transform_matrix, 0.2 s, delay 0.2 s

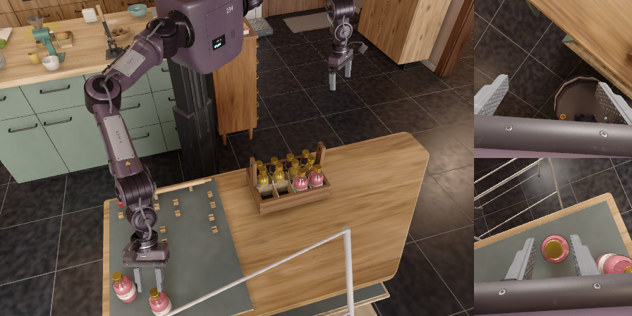R 481 -731 187, 32 -39 -87, -78 -63 0, 42. L 474 312 283, 17 0 -99, -3 -100 0, 110. Base. Camera 947 -859 1070, -48 52 -71, 77 64 -5
right matrix: 0.543 -0.778 0.317 0.481 -0.675 -0.629 -0.386 -0.731 0.499 -0.005 -0.866 0.187; gripper: 0.042
left matrix: 0.985 -0.033 0.169 0.474 -0.033 -0.999 -0.004 0.312 0.169 -0.002 -0.986 0.283; gripper: 0.110
base: 0.000 0.000 0.000

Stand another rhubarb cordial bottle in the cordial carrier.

right matrix: 0.543 -0.777 0.317 0.480 -0.675 -0.629 -0.386 -0.730 0.500 -0.004 -0.866 0.168
